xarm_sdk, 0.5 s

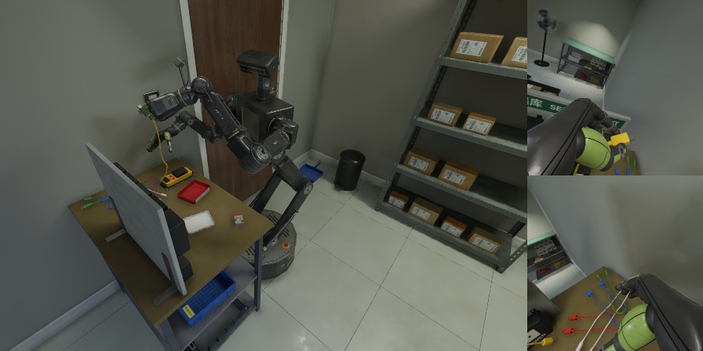R 512 -231 206, 50 59 -63, 76 -65 -1, 96, tips 15 -12 123, 21 106 124, 4 106 125, -13 107 122, -28 104 102. L 578 71 544, 41 -78 -47, -88 -47 0, 4, tips 16 -34 124, 15 -61 125, 7 -45 63, -10 -43 56, -22 -42 50. Base. Camera 728 1006 909, -47 -65 -60, -82 57 3
right.set_servo_cartesian([511.6, -230.5, 205.7, -179.1, -51.0, 48.5])
right.set_gripper_position(850)
right.move_thumb(15.0, -12.1, 123.1)
right.move_index(21.1, 105.7, 124.2)
right.move_middle(4.0, 106.4, 125.3)
right.move_ring(-12.5, 106.7, 121.6)
right.move_little(-28.2, 104.4, 102.2)
left.set_servo_cartesian([577.8, 71.1, 543.6, 179.4, -62.2, -61.4])
left.set_gripper_position(32)
left.move_thumb(15.9, -34.3, 123.9)
left.move_index(15.4, -61.2, 125.1)
left.move_middle(6.6, -44.8, 62.6)
left.move_ring(-10.0, -43.1, 55.7)
left.move_little(-22.1, -42.3, 50.3)
base.move(0.0, 0.0, 0.0)

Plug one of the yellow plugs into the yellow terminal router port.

right.set_servo_cartesian([511.5, -230.2, 205.7, -179.3, -51.0, 48.6])
right.move_thumb(14.9, -12.0, 123.1)
right.move_index(21.1, 105.6, 124.3)
right.move_ring(-12.6, 106.7, 121.6)
right.move_little(-28.2, 104.3, 102.2)
left.set_servo_cartesian([550.7, 126.0, 610.0, 180.2, -65.0, -55.6])
left.set_gripper_position(0)
left.move_thumb(18.0, -44.3, 120.9)
left.move_index(17.5, -50.5, 121.9)
left.move_middle(6.5, -44.9, 62.6)
left.move_ring(-10.2, -43.2, 55.6)
left.move_little(-22.1, -42.3, 51.2)
base.move(-0.1, 0.1, 0.0)
